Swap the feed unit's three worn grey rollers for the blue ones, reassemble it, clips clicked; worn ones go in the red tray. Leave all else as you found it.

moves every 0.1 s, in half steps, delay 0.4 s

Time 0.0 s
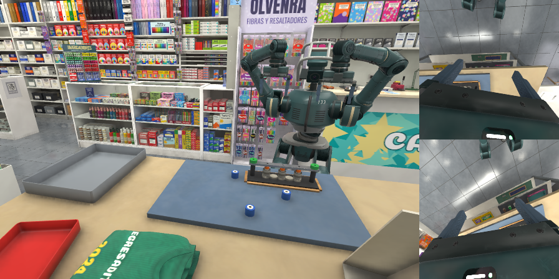C520 R575545522501600500589499454110e555509593 L630547489500600500589500455110e702507509

hold
R500496500 L500496500
R500484500e500484500 L500484500e500484500
R500468500e500466500 L500468500e500466500
R500456500e500456500 L500456500e500456500
R500448500e502456499 L500448500e498456501
R500448500e502456499 L500448500e498458501
R500456500e500458500 L500456500e500458500
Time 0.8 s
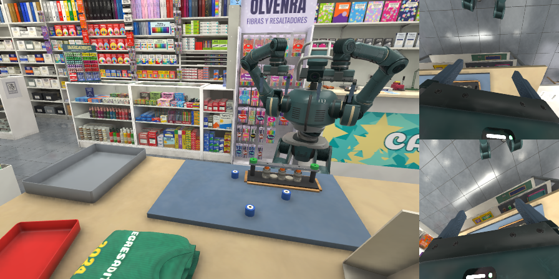C520 R575542522501600500589499454110e555508593 L630545489500600500589500455110e702506509

R500458500e500458500 L500460500e500458500
R500460500e500458500 L500460500e500458500
R500460500e500458500 L500458500e500458500
R500458500e500458500 L500458500e500458500
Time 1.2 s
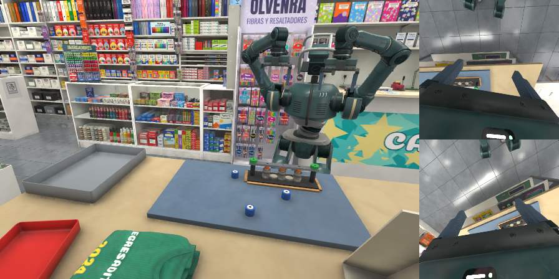C520 R575531522501600500589499454110e555498593 L630534489500600500589500455110e701497510

R500460500e498458501 L500460500e500458500
R500470500e497460503 L500470500e503460497
R500486500e497474503 L500486500e503474497
hold
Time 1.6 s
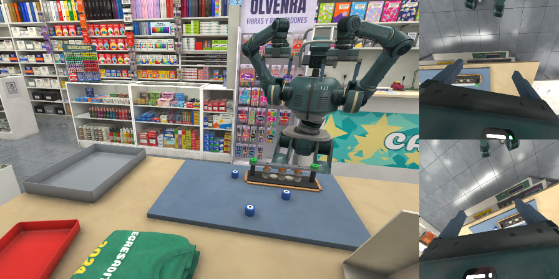C520 R575524522501600500589499454110e555489593 L630526489500600500589500455110e701487510

hold
R500498500 L500498500
hold
hold
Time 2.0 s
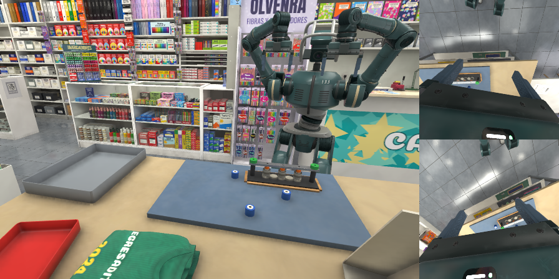C520 R575517522501600500589500454110e555481593 L630520489500600500589500455110e702479509

B500499501
B501497502
B503495505
B504492507
B505489509
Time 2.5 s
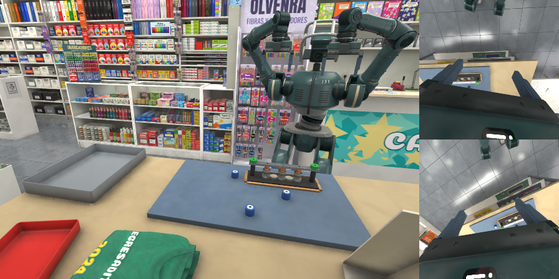C520 R575517522501600500589499454110e555481593 L630520489500600500589500455110e702480509

B507487512
B508485514
B509482516
B510479518
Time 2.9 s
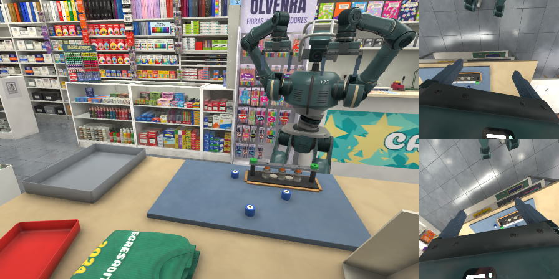C520 R574517521500600500589500455110e552481592 L629520488500600500590500456110e701480510

B511477520
B512476521
B513474523
B515472525
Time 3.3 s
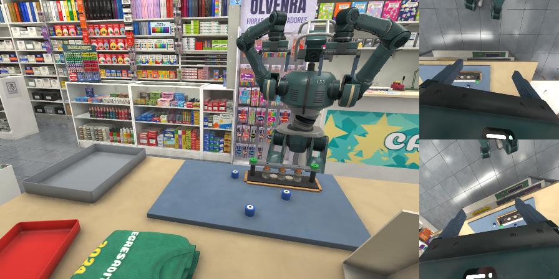C520 R570517518500600500591500458110e545481588 L626520487500600500591500460110e696480512

B516470527
B516468529
B517467530
B518466531
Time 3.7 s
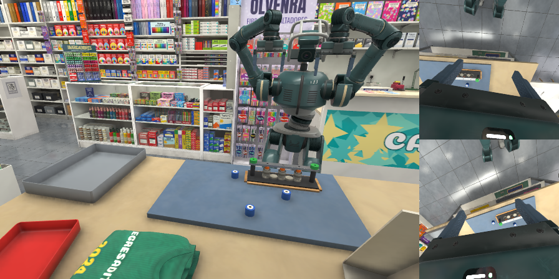C520 R562517513500600500593500464110e534481581 L621520486500600500594500465110e690480515

B518465532
B518463532
B519462533
B520462534
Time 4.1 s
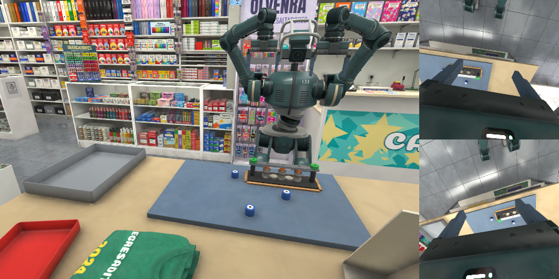C520 R555517506501600500596500471110e520481570 L616520484500600500596500473110e681480518

B521461535
B521461536
B520461536
B520461535
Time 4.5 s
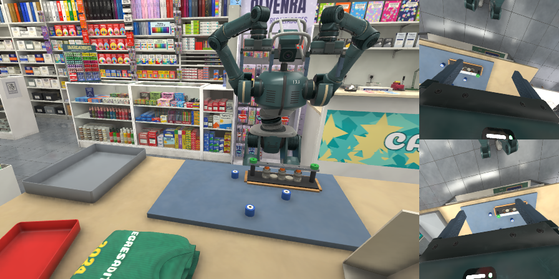C520 R545517496500600500598500482110e504481557 L608520480500600500599500483110e670480521

B521460535
B521460535
B520461535
B519462534
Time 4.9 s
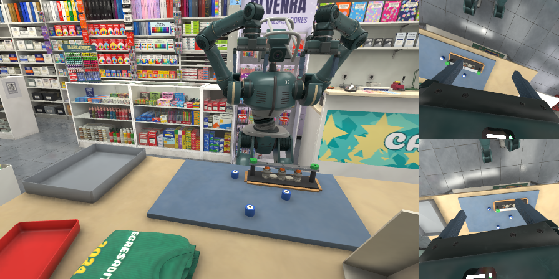C520 R536517484501600500600499493110e490481540 L600520475500600500600500494110e658480522

B519463534
B519464533
B519465532
B518466530
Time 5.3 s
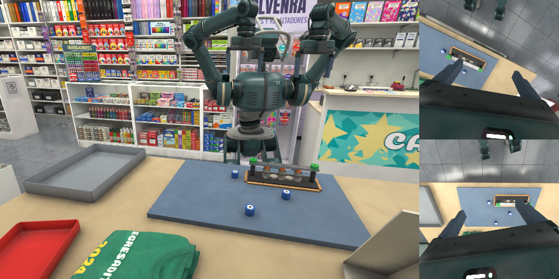C520 R529517471501600500600499503110e476481523 L593520469500600500600500505110e646480523

B517467529
B516468528
B515470527
B514472525
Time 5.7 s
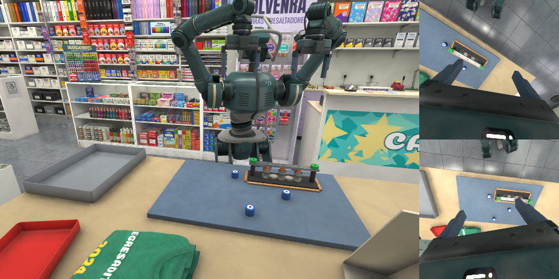C520 R524517459500600500599500513110e466481505 L588520464500600500599500515110e635480522

B513474523
B512476521
B511478520
B510480518
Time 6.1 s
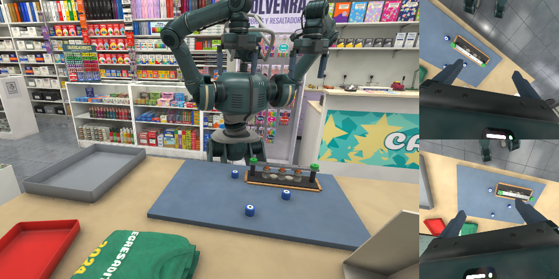C520 R520517448500600500598499522110e459481489 L584520458500600500597500523110e625480520

B509482516
B507485513
B506487511
B505490509
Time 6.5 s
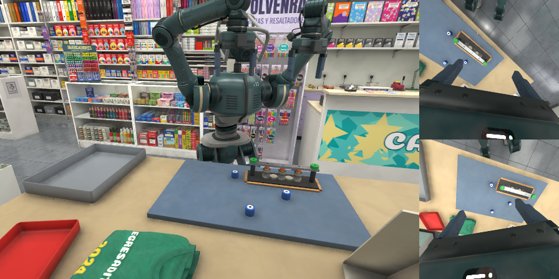C520 R517517439500600500596499528110e454481476 L580520454500600500596500529110e618480518

B504492507
B503495505
hold
hold
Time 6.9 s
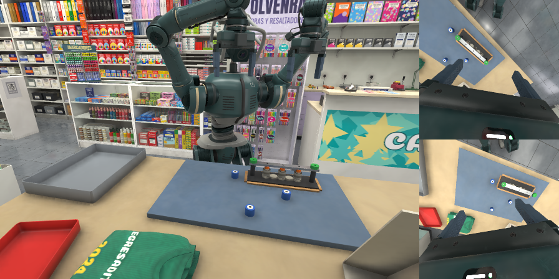C520 R516517434500600500595499532110e451481468 L579520451500600500594500533110e613480517

hold
hold
hold
R503508500500516500460e497508490 L504518492500506500460
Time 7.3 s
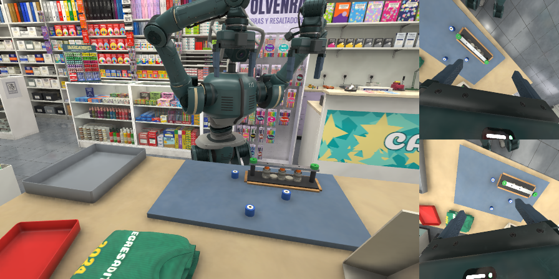C520 R516517432500600500594499534110e450481465 L578520450500600500594500535110e611480516

R507516502500538500460e498508488 L509538482500514500460
R511528501500564500460e499508490 L514564470500524500460
R516540500500588500460e501508489 L519584460500532500460
R517544501500600500460e500512482 L519596455500536500460
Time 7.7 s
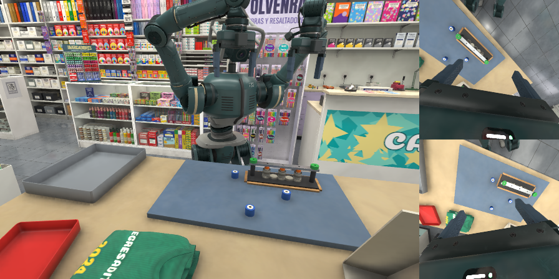C520 R516517432500600500594499534110e450481465 L578520450500600500594500535110e612480516

R517546501500606500460e501510483 L521600454500538500460e533556449
R518546503499608498468e504508486 L521598454500538500500
R519546504499608498500e506510485 L521598454500538500500
R518544503500606500500e507510484 L519596455500538500500e524568451
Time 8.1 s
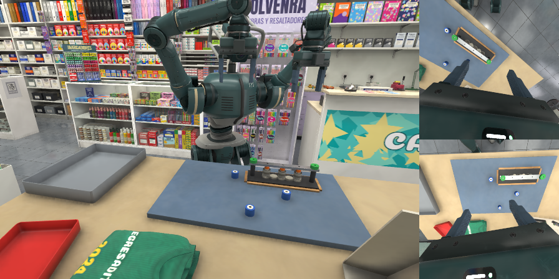C520 R518523432500600500599500489081e450483462 L581532444500600500598500519080e615484511

R517546501500606500500e512504490 L519596455500536500500e524572454
R520546502500608500500e512504490 L519592460498530501500
R518546503499608498500e513502494 L514582470497524500500
R515546503499608498500e515504493 L509572482499516498500
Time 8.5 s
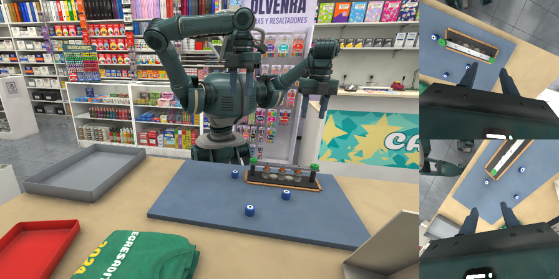C520 R522533433500600500561500421045e451485459 L585554434500600500600500490044e621496500

R517544504500608500500e515504490 L504564492e508538485
R518544503500608500500e519502492 L502550496500502500500e514540488
R518546503499608498500e518504490 L502536499
R518546503499606498500e519502492 L500518500
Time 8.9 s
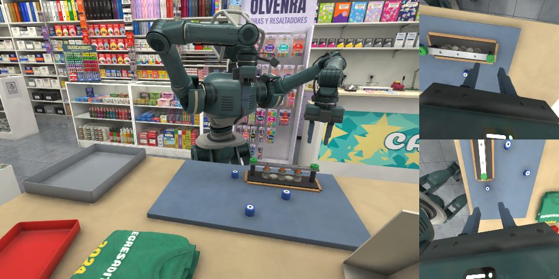C520 R526543433500600500486500401040e454486456 L589574425500600500595500467040e624509492

R517546504500606500500e522502492
R518546503500608500500e524506491
R518546503499608498500e526504494 L501500502
R517544501499608498500e525504492
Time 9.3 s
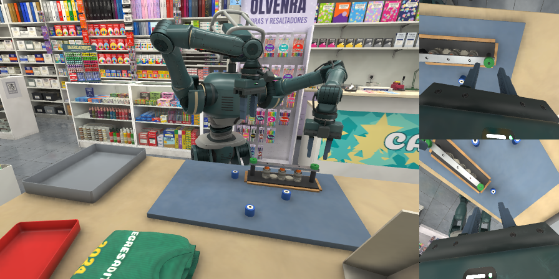C520 R530553434500600500419500442040e458487454 L590585424500600500593500464040e626516489

R517546501500606500500e528504492
R517552501500600500500e529508488
R515556503500592500500e533506493
R510560502499568498500
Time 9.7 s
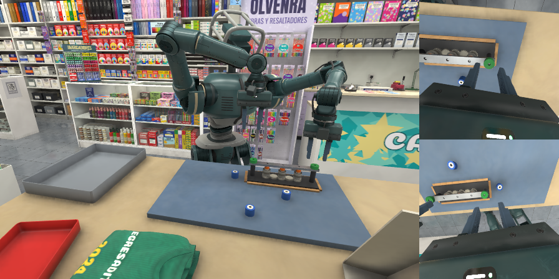C520 R534563435500600500402500518040e464487453 L590586424500600500593500464040e626517489

R507560502499542498500
R503550500500518500500
R500536500
R500518500500500500500
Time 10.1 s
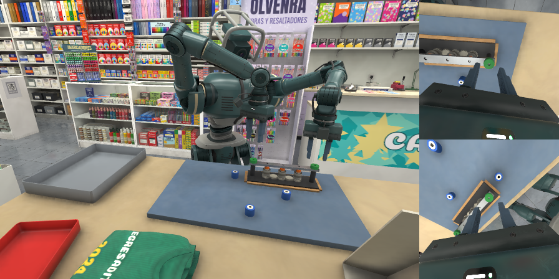C520 R538575435500600500440499580040e471489451 L590586424500600500593500464040e626517489

hold
hold
hold
hold
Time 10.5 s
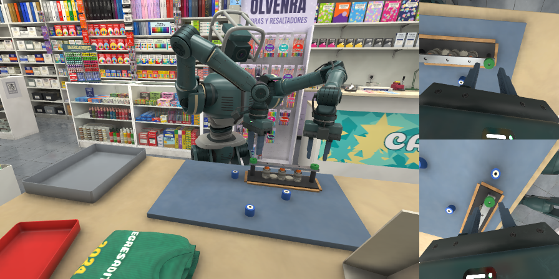C520 R539585436500600500457500590040e476491449 L590586424500600500593500464040e626517489

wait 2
R500510500500510500500 L500510500500490500500
R500520500500518500500 L500520500500480500500
R498532501500526500500 L500532500500468500500
R498536501500532500500 L502536499499460498500
R500530500500528500500 L500528500500468500500
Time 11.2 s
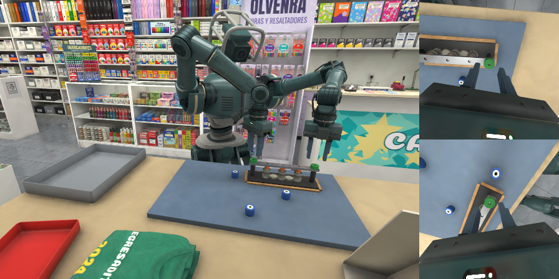C520 R539586436500600500457500590040e476491449 L590586424500600500594500465040e626517489

R500520500499518498500 L500518500500480500500
R500508500499508498500 L500510500500490500500
hold
hold
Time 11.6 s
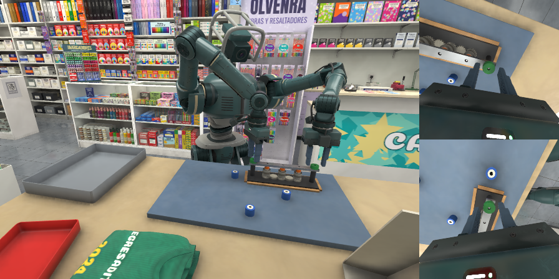C520 R538593436500600500477500597040e480491449 L590593424500600500599500489040e626519488

hold
R500500500500500500460 L500498500500500500460
hold
hold
hold
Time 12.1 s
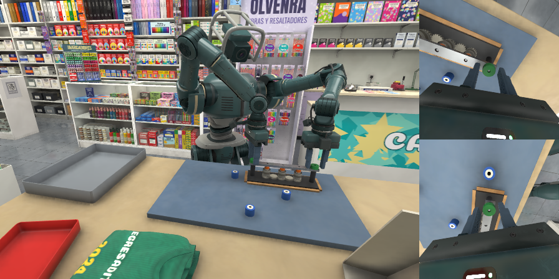C520 R538595436500600500482500598040e482491449 L590594424500600500600500495040e626519487

hold
hold
R500500500500476500500 L500500500500476500500
R500500500500430500500 L500500500500430500500
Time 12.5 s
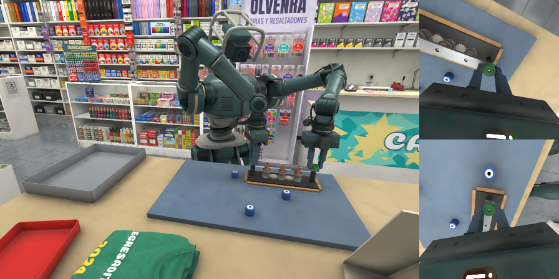C520 R538595436500600500482500598025e482491449 L590594424500600500600500495026e626519487

R500500500501396502500e462542458 L500500500500396500500e490480501
R500500500501388502500e451564445 L500500500499388498500
R500500500500388500500 L500500500499388498500
R500500500501388502500 L500500500500388500500
R500500500501388502500 L502500499500388500500e497498500
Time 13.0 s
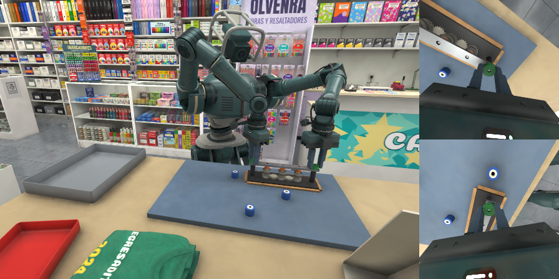C520 R538595436500600500460500592024e480493447 L590594424500600500598500519026e625519487

R500500500501388502500 L500500500500386500500
R500500500501386502500 L500500500500386500500e502504499
R500500500501386502500 L500500500500386500500
R500500500500388503500 L502500499500386500500e502502499
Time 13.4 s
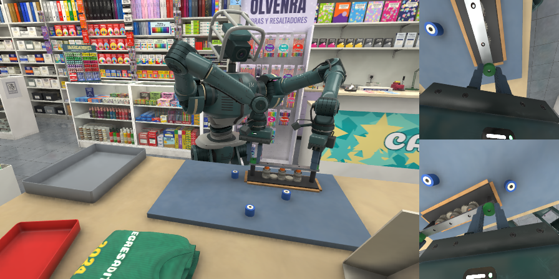C520 R538595436500600500405500531024e472504439 L590594424500600500552500586026e623514487

R500500500500388503500 L502500499502386499500
R500500500500386503500 L502500499500388500500e502504499
R500500500498386501500 L502500499500388500500
R499500498498388501500 L500500500500386500500e500500500
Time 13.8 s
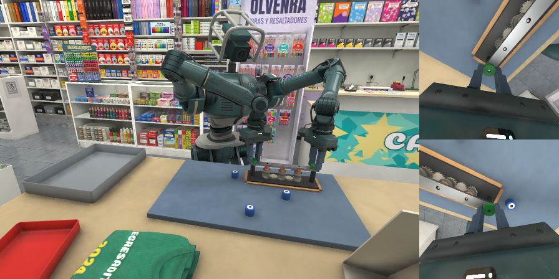C520 R538595436501600500414501449024e468511435 L590594424500600500470500595026e623514487

R499500498498388501500 L500500500500386500500e500500500
R499500498498388501500 L502500499500388500500
R499500498498386501500e499512496 L502500499502388499500e500502500
R499500498498386501500 L502500499502386499500
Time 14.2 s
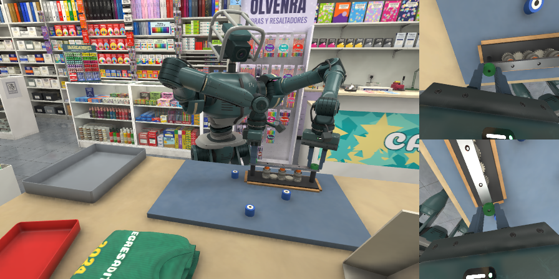C520 R538595436501600500481500402024e466516433 L590594424500600500409500541026e623514487

R499500498498386501500 L502500499499386498500e503504500
R500500500498386501500 L500500500499386498500
R500500500498388501500e500510497 L500500500502386499500e502504499
R500500500498388501500 L500500500502388499500
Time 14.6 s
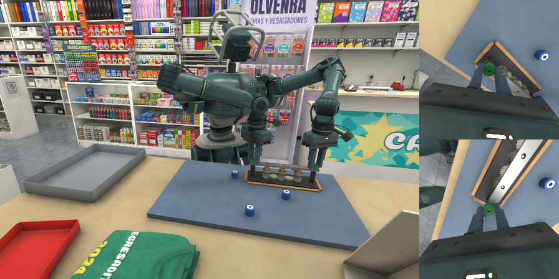C520 R538595436501600501561500420024e465520432 L590594424499600500409500459026e623514487

R502500499498386501500 L501500502500388500500e500500500
R502500499498386501500 L500500500500386500500e500500500
R502500499498388501500 L500500500502386499500
R502500499498412501500 L500500500500412500500
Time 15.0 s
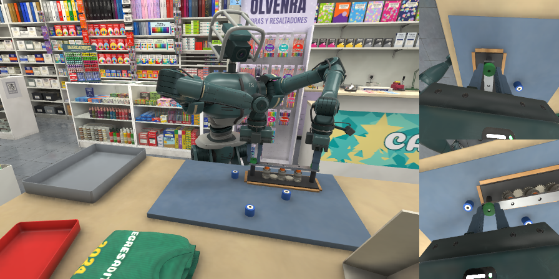C520 R538595436500600501600500492024e464523431 L590594424500600500471500404026e623514487

R502500499498456501500 L500500500500458500500
hold
hold
R502500499498502501511 L501500502500500500510
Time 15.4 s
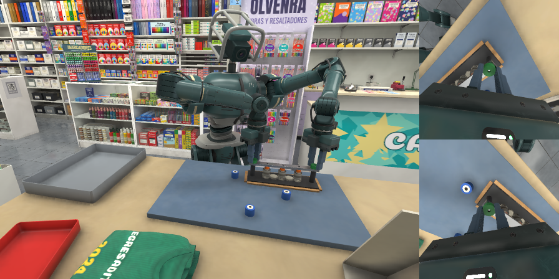C520 R538595436500600501572499570024e464526430 L590594424500600500552500415026e622513487

hold
L502500499
hold
R500500500500508500500 L500500500500508500500
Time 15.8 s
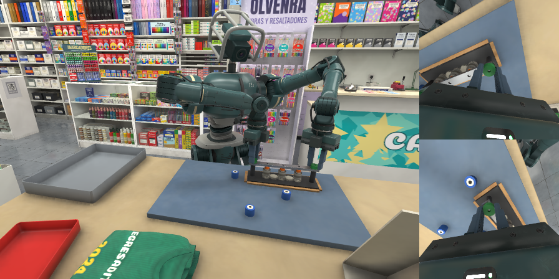C520 R538595436500600501557499582024e464527430 L590594424500600500567500426026e621512487

R500500500500546500500e500488503 L498500501500546500500
R500500500499590498500 L500500500500590500500
R501500502499610498500 L500502500500610500500
R498500501500612500500 L500500500500612500500
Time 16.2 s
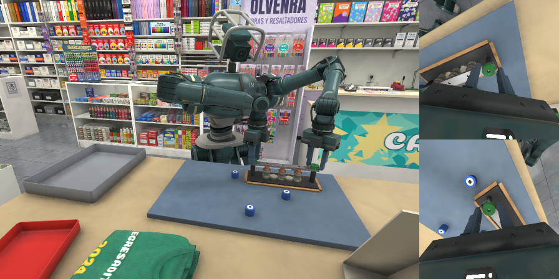C520 R538595436500600500557500582035e464527430 L590594424500600500567500426036e621512487

R500500500502612499500e504482505 L500500500502612499500
R500500500500614497500 L500500500500614500500
R500500500500614500500 L500500500500614500500
R500500500500612500500 L500500500500612500500
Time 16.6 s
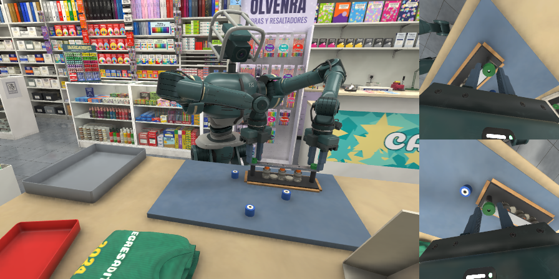C520 R538595436500600500592500540035e464525430 L590594424500600499518500402036e624516488

R500500500499612498500e505480506 L500500500500612500500e504512499
R498500501499612498500 L500502500500612500500
R500500500500614500500 L498500501500614500500
R500500500500614500500e505482506 L500500500500614500500
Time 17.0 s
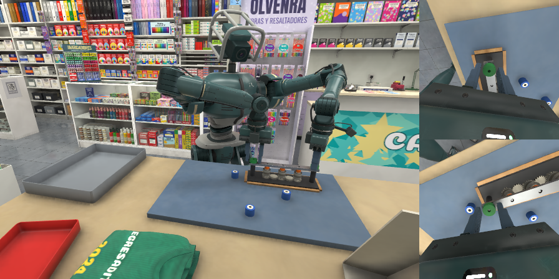C520 R538595436500600500591500458035e465522431 L590594424500600500438500421036e626520488

R500500500499612498500 L499500498500612500500
R500500500499612498500e506478508 L500500500500612500500
R500500500502612499500 L500500500500612500500
R500500500502612499500 L500500500501612502500
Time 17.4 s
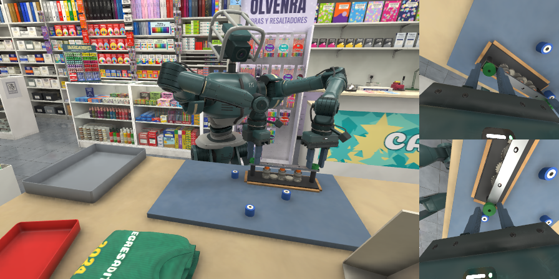C520 R538595436500600500539500408035e466518432 L590594424500600500402500483036e628523488

R500500500500614500500e510474512 L500500500502614499500e500508497
R500500500500614500500 L500500500500614500500
R500498500499612498500 L500500500500612500500
R500498500500612500500 L500502500500612500500
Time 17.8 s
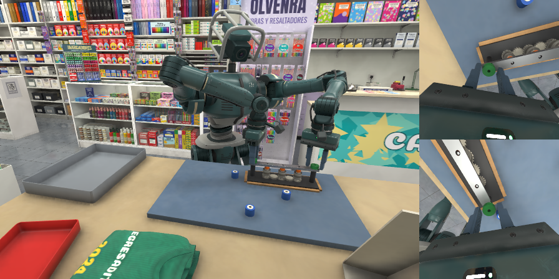C520 R538595436500600500457500410035e467514434 L590594424500600499422500562036e629526488

R500500500500612500500e516472516 L500500500500614500500e500506500
R500500500500612500500 L500500500500614500500
R498500501500614500500 L500498500500612500500
R500500500500614500500 L500500500502612499500
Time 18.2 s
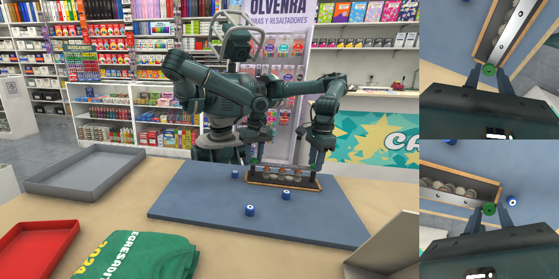C520 R538595436501600500401501483035e469508436 L590594424500600500505500600036e630529488

R500500500500612500500 L500500500502614499500
R500500500500604500500 L500502500501606502500e500502500
R500500500500566500500e517478517 L500500500500566500500
R500500500500524500500
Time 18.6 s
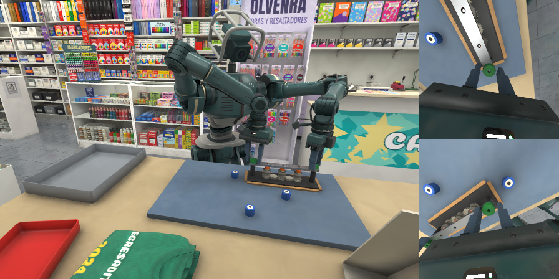C520 R538595436500600500416500554035e472503440 L590594424500600499571501570036e630531488

hold
R500500500
R500500500500500500465 L500502500500500500464
hold
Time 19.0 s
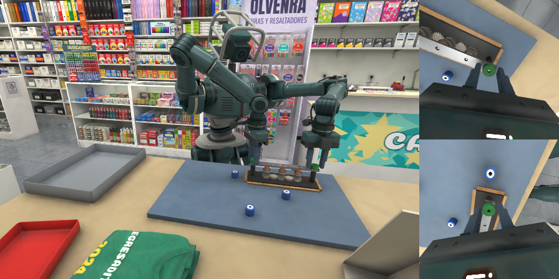C520 R538595436500600500481500598035e476497444 L590594424500600500600500497036e630532487

hold
hold
R500500500500492500500 L500500500501492502500
R500500500500452500500 L500500500501452502500
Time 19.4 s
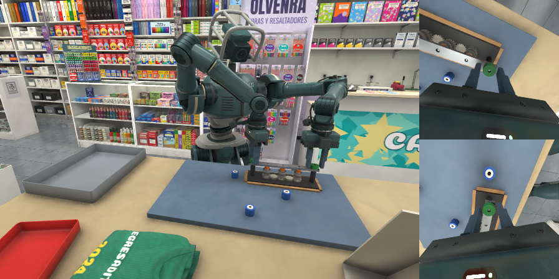C520 R538595436500600500483500599030e476497444 L590594424500600500600500495034e630531487

R500500500500410500500 L500500500500410500500
R500500500500390500500 L500500500500392500500
R500500500500388500500 L500500500500388500500
R500500500500388500500 L500500500500386500500
